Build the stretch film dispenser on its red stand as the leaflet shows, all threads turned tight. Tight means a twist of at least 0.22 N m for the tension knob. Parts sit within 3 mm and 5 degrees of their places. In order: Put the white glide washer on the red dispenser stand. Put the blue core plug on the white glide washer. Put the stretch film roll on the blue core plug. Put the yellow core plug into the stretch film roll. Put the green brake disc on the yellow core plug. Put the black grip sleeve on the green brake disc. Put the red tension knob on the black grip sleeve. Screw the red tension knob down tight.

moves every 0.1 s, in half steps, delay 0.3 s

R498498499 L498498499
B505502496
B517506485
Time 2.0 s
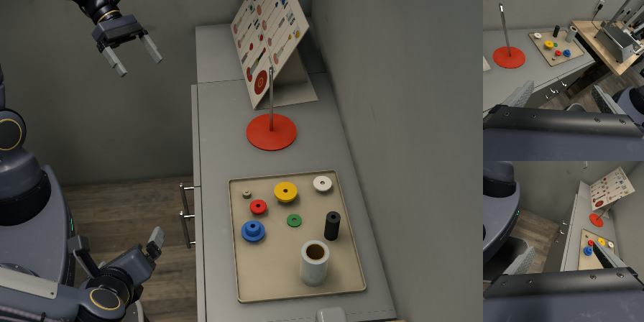C549 R443700376500557582585456530110e379623329 L433702503555555437443469424110e355627492

B531509475
B536511470
B532510474
B517506486
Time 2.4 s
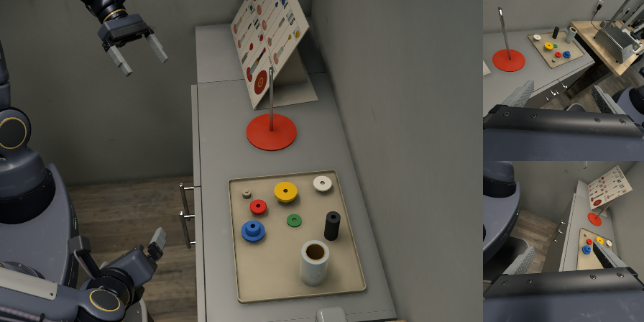C549 R446700375502556583585456528110e380623330 L439701503553555436441470425110e359627494

hold
hold
R497500497
hold
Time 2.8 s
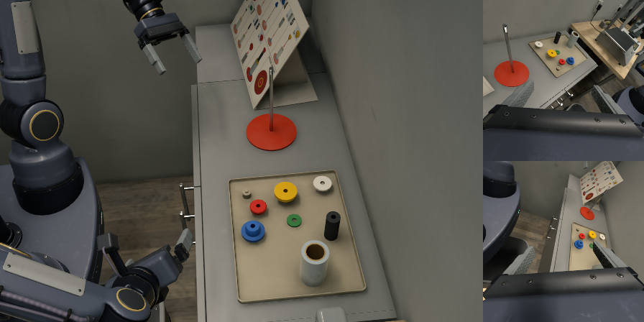C549 R456700375507557582587457523110e386623334 L456702503549555432437469429110e377627499

hold
hold
hold
L516504488500500500460
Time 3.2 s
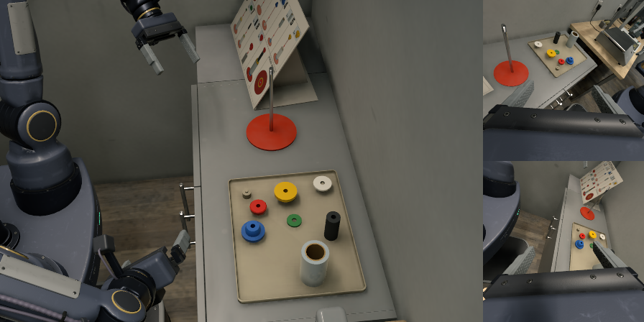C549 R455700375507557582587457523110e386623334 L455702503549555432437469429110e377627499

L535512476501498498460
L555520465502496499460
L567524460504494499460
L577528452505492495466
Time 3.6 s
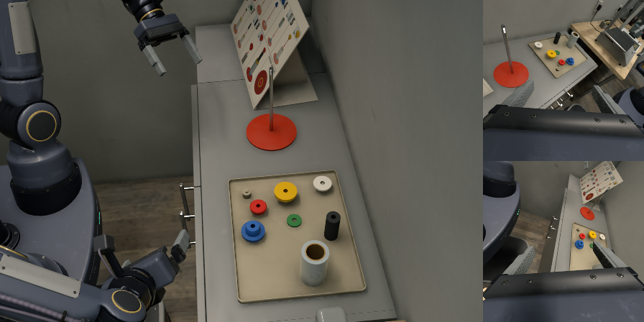C549 R455700375507557582587456523110e386623334 L458702501549555433437469429110e377627499

L583528452506488493500
L585528452508484492500
L588530451513480491500
L588530451515476491500
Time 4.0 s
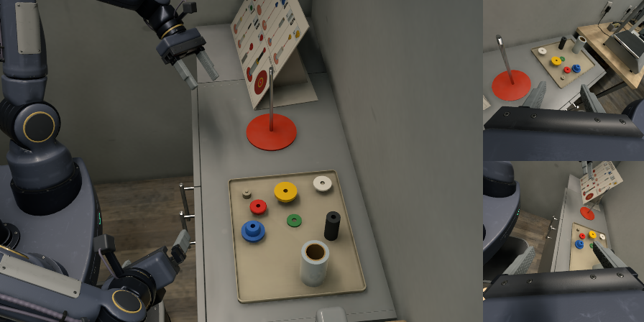C549 R455700375507557582587456523110e386623334 L473708492553556436440473425059e383629502

L587528455513474489500
L587528455514476487500
L584528456513476489500
L567522464510482492500
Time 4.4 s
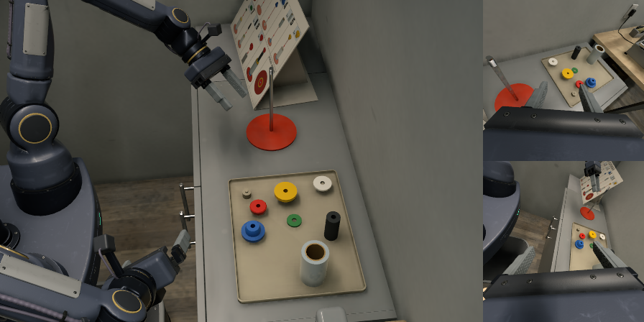C549 R455700375507557582587456523110e386623334 L492715482565557450450483415059e392632504

L548516474507488496500
L541512478507490496500
L539516477505490495500
L551520470505490495500
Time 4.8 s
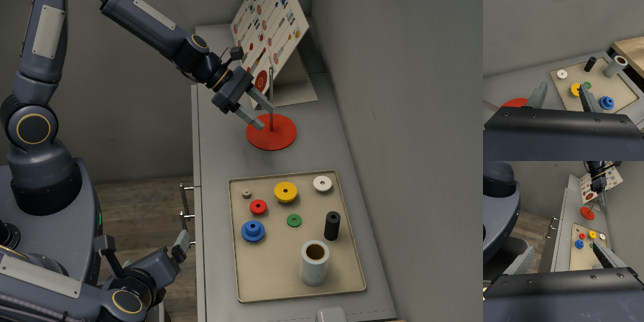C549 R455700375507557582587456523110e386623334 L507720474574557463461492408059e403637507

L570518469503490495500
L576518456503492495500
L565518459
L546514469503498497500
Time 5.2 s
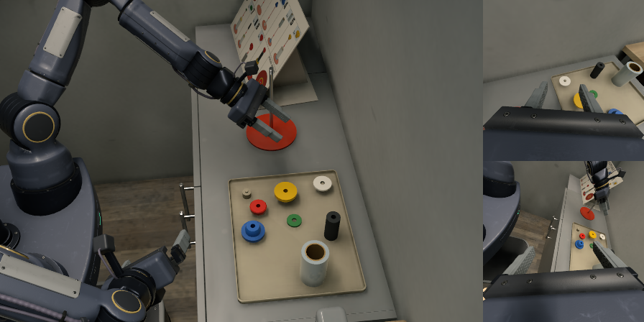C549 R455700375507557582587456523110e386623334 L518725468578556472468497405059e411653519

L532510480502498499500
L518504488
hold
L498498499
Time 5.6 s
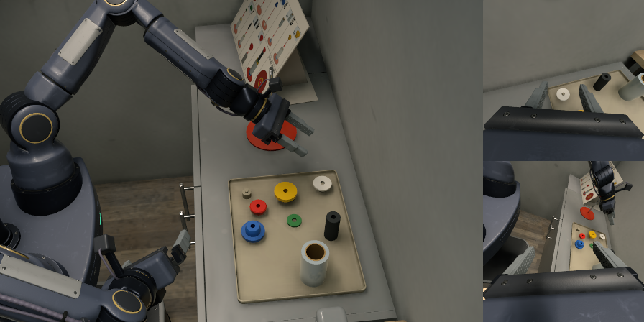C549 R455700375507557582587456523110e386623334 L530728462580555475471500404059e425664517

hold
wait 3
L496496499
hold
hold
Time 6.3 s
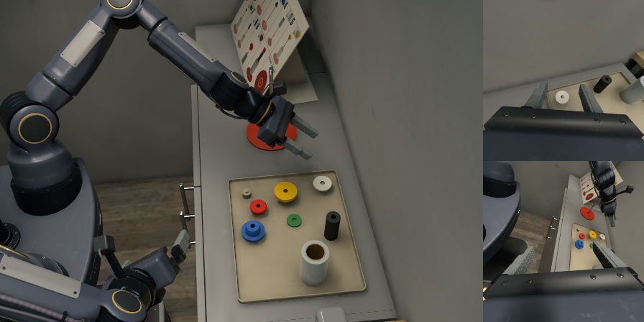C549 R455700375507557582587456523110e386623334 L533729460580555476471500404059e427665515

hold
L502514499500500500507
L509530496
L514546493
L517554492
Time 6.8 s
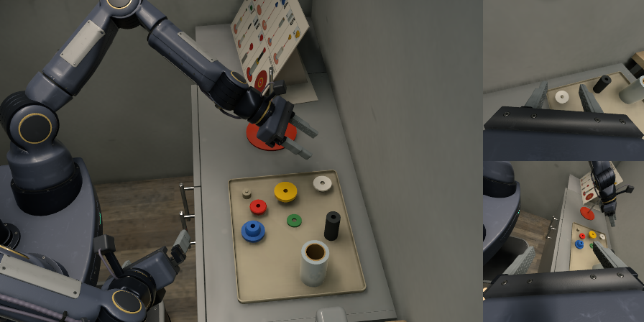C549 R455700375507557582587456523110e386623334 L533729460580555476471500404059e427665515

L519562491
L521566491
L519566493
L514558493
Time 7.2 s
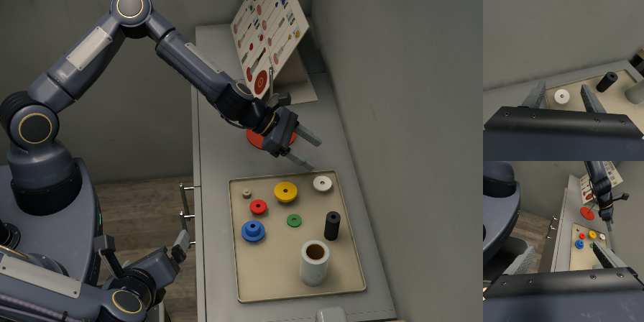C549 R455700375507557582587456523110e386623334 L536738459580555476471500404066e431674516

L510548494
L507540496
L505528497
L502518499
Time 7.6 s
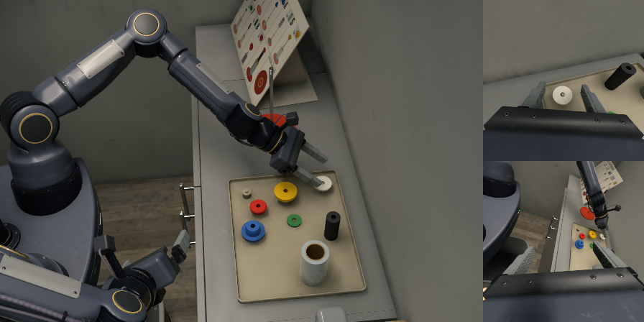C549 R455700375507557582587456523110e386623334 L540752457580555476471500404066e437687515

L500508500
hold
hold
hold
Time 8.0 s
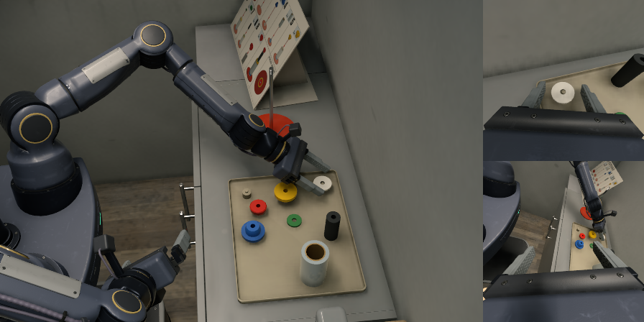C549 R455700375507557582587456523110e386623334 L542759456580555476471500404066e438694515

L498498499500500500465
hold
hold
hold
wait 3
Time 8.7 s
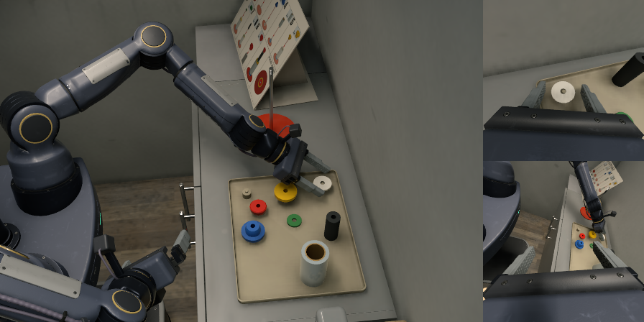C549 R455700375507557582587456523110e386623334 L542759456580555476471500404062e438695515

hold
L498492499
L498480499
L495462503
L492444506500496500500e491460502
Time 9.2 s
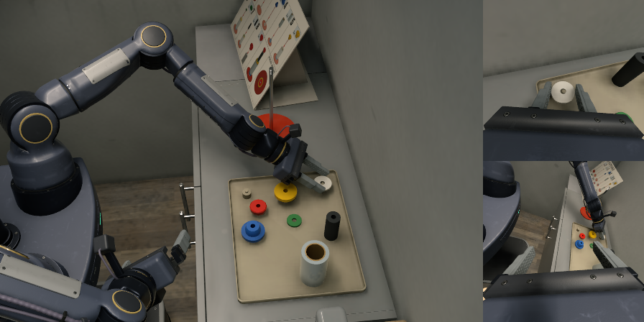C549 R455700375507557582587456523110e386623334 L542759456580555476471500404044e438695515

L488428515500490500500e481448507
L481414526500484500500
L475404533500478500500
L469404537500476500500
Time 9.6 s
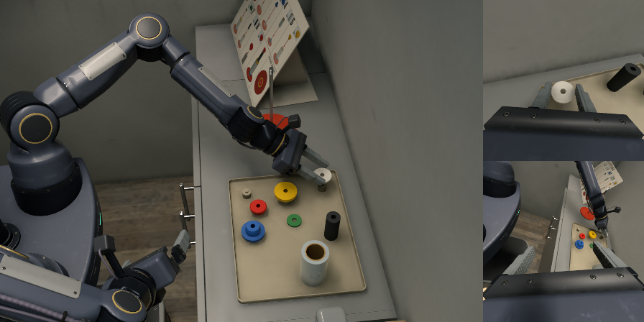C549 R455700375507557582587456523110e386623334 L541750457580555478473500404044e437689515

L469406539500472500500
L468410541500468500500
L466414541500464500500
L463414546502462501500e467442491
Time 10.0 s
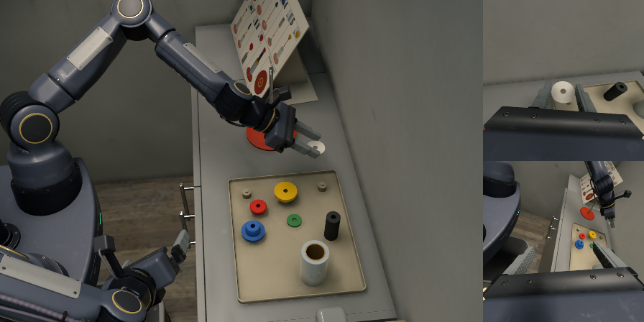C549 R455700375507557582587456523110e386623334 L536731465583555490489500401044e431674517

L457420553502466501500
L451426561500468500500
L448444563500474500500
L452464556500484500500
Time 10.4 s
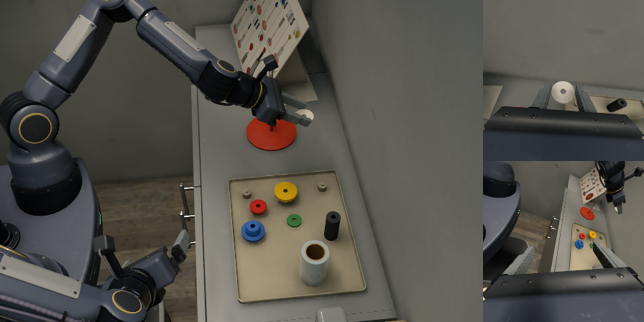C549 R455700375507557582587456523110e386623334 L528713474583555512514500401044e423660515

L461480545500490500500
L471492532500494500500
L483498518
L492498508
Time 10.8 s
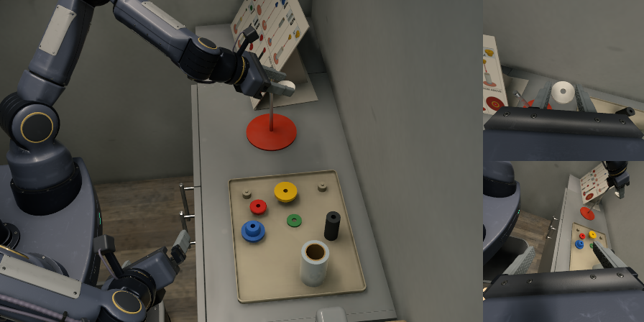C549 R455700375507556582587456523110e386623334 L518703486580555525530500404044e412650516

hold
hold
L495500517
L493502535
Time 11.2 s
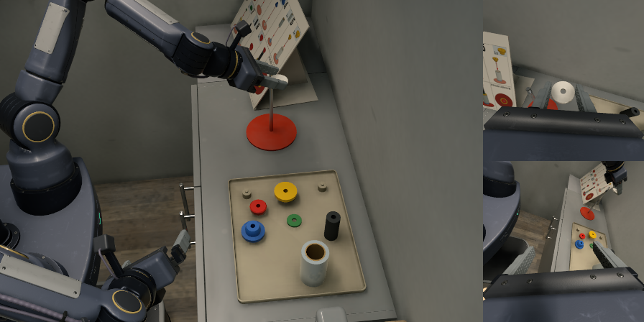C549 R455700375507557582587456523110e386623334 L515702489579555526531500405044e407647517

L488504553
L487504558e467500516
L487502557e469502517
L489502549
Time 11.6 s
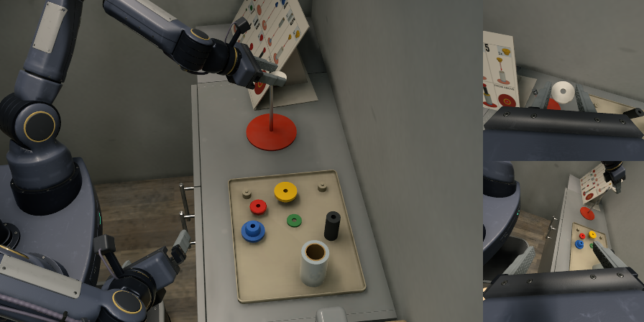C549 R455700375507557582587456523110e386623334 L514703494579555526531500405043e405647517

L492500537
L493502525
L497504512
L497508503
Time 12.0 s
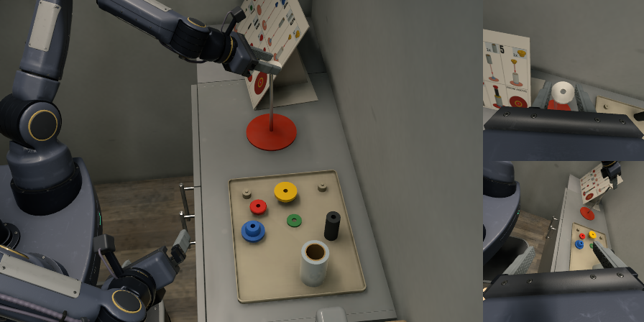C549 R455700375507557582587456523110e386623334 L512704505579555526531500405043e398647520

L498510499
L498510499
L498510499
L498510499
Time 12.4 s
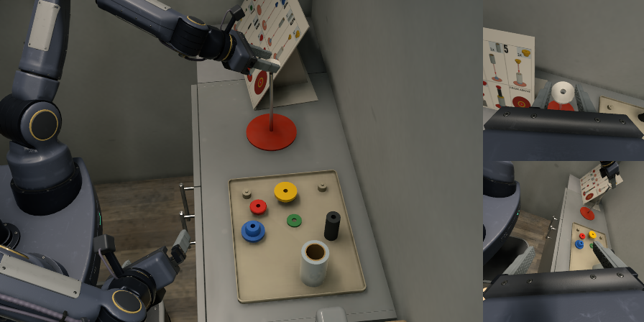C549 R455700375507557582587456523110e386623334 L512705508579555526531500405043e397647521

hold
L498502499
hold
hold
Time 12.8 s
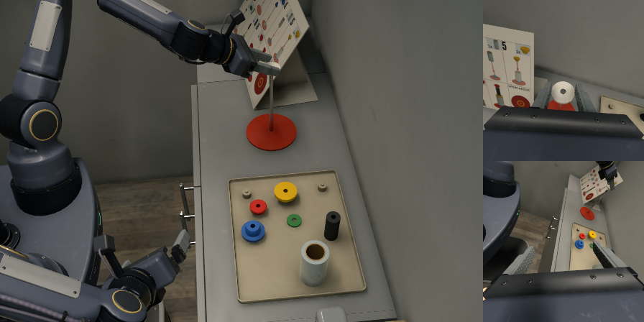C549 R455700375507557582587456523110e386623334 L512708508579555526531500405043e398648522

L498514499
L498530499
L498548499
L498558499
L498574499
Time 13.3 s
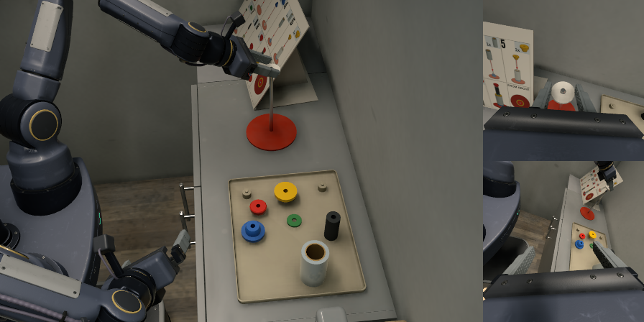C549 R455700375507557582587456523110e386623334 L512710508579555526531500405043e398649522

L498582499e529564531
L498586499
L496590499
L498590499
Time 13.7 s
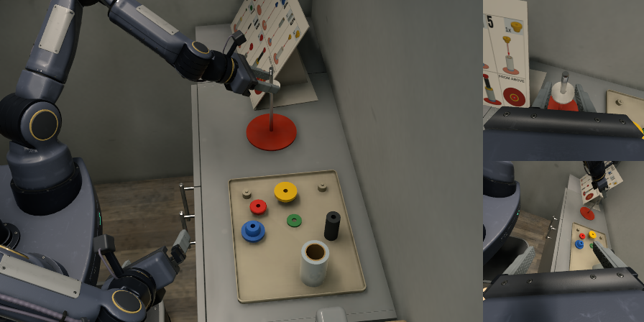C549 R455700375507557582587456523110e386623334 L512724508579555526531500405043e403656526

L498588499
L498580499
L496574499
L498558499
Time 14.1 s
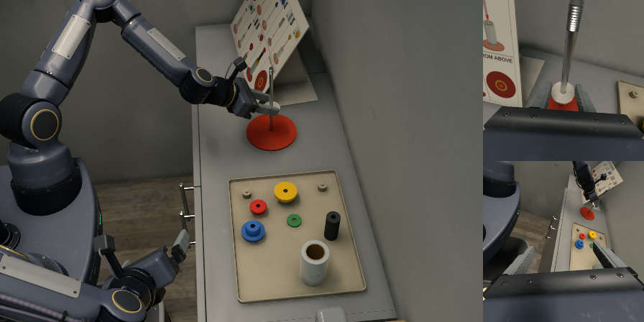C549 R455700375507557582587456523110e386623334 L512741508579555526531500405043e409671532

L498548499
L498530499
L498520499
L498508499
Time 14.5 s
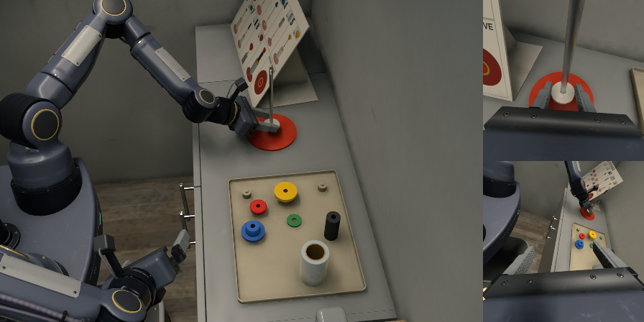C549 R455700375507557582587456523110e386623334 L512758508579555526531500405043e412685535

hold
hold
L498500499500500500521
hold
